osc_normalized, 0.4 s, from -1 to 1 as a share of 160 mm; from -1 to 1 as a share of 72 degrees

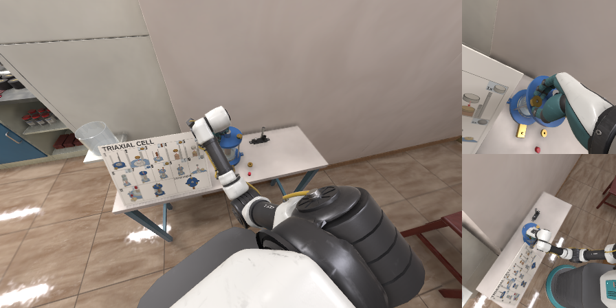R 521 -304 192, 0 1 -100, 83 -55 -1, 21, tips 12 28 124, 23 65 125, 6 63 124, -9 40 61, -21 40 55. Base. Head -35 50. Camera 57 -49 714, 52 -37 -77, -58 -81 0

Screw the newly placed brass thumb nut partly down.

[0.005, -0.002, -0.001, -0.001, -0.002, 0.466, 0.38, -0.004, -0.032, 0.001, 0.000, 0.029, 0.001, 0.000, 0.029, 0.001, 0.000, 0.000, 0.000, 0.000, 0.000, 0.000, 0.000, 0.000, 0.000, 0.000, 0.000]
